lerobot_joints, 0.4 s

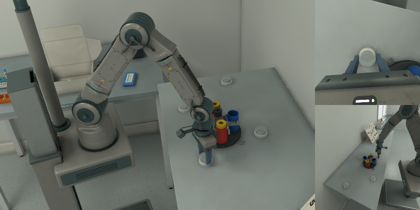R joints 27 31 -5 122 6 28 -40, 422 -218 876, 0 0 -100, -7 100 0, 48. Torso joints 535. Base. Camera 30 -1281 1976, 17 78 -60, 95 -30 -11
{"j1.pos": 27.1, "j2.pos": 30.9, "j3.pos": -4.8, "j4.pos": 121.6, "j5.pos": 5.7, "j6.pos": 27.5, "j7.pos": -40.4, "grip.pos": 43, "t1.pos": 534.9, "forward.pos": 0.0, "left.pos": 0.0, "turn_left.pos": 0.0}

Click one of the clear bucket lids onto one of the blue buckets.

{"j1.pos": 27.1, "j2.pos": 30.9, "j3.pos": -4.8, "j4.pos": 121.6, "j5.pos": 5.7, "j6.pos": 27.6, "j7.pos": -40.4, "grip.pos": 31, "t1.pos": 534.9, "forward.pos": 0.0, "left.pos": 0.0, "turn_left.pos": 0.0}
